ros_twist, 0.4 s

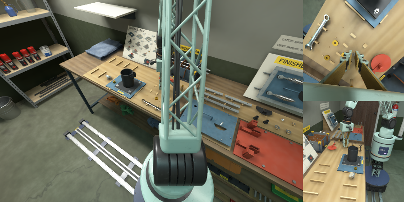R 356 -489 54, 0 0 -100, 52 -85 0, 11. Base. Camera 23 144 678, 37 -56 -74, -83 -55 0

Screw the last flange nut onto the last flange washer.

twist: {linear: {x: 0.128, y: 0.243, z: 0.017}, angular: {x: 0.01, y: 0.00, z: 1.05}}
gripper: {position: 0.000}
cmd_vel: {linear: {x: 0.000, y: 0.000}, angular: {z: 0.000}}
